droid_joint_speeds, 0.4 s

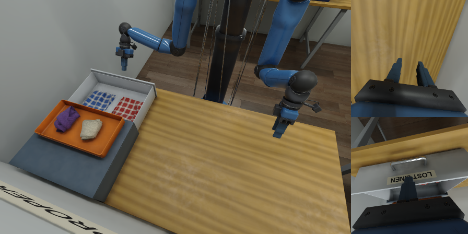R joints 84 2 109 36 -104 -75, 245 -569 143, 57 1 -82, -3 100 -1, 0. L joints 17 1 131 4 -110 -107, 455 314 231, 39 4 -92, 92 -5 39, 40. Torso joints 747. Base. Camera 909 60 885, -49 -22 -84, -35 94 -4

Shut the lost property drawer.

[-0.01, -0.05, -0.22, 0.08, 0.23, -0.13, 1.00, 0.00, 0.00, 0.00, 0.00, 0.00, 0.00, 0.57, 0.000, 0.000, 0.000, 0.000]
